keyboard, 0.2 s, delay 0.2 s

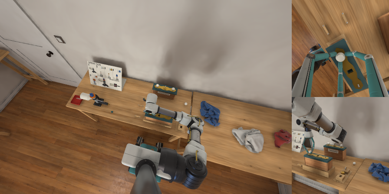R 43 1067 367, 0 100 0, 96 0 28, 31, tips 0 -21 199, 19 13 199, -19 12 200. Base. Camera 1246, 0 89 45, 100 0 0

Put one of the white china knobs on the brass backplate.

> d1 f1 q25 z5
